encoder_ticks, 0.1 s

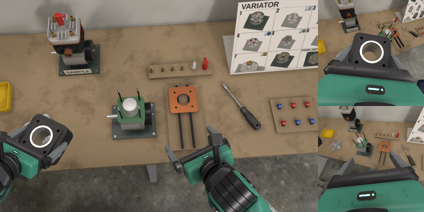R joints 59 73 -23 124 -98 80 24, 543 -355 362, 71 28 -64, 37 -93 1, 110. L joints 69 21 -42 120 -133 100 41, 588 32 325, 67 -38 -64, -49 -87 0, 106. Torso joints 556. Base. Camera 349 -267 1113, 37 -2 -93, -7 -100 -1
2720,2881,1787,3463,938,2957,2316,110,2833,2286,1565,3416,539,3188,2510,106,556,0,0,2048

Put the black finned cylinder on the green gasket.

2715,2886,1790,3464,941,2952,2314,110,2837,2284,1566,3419,538,3191,2513,96,556,0,-7,2053
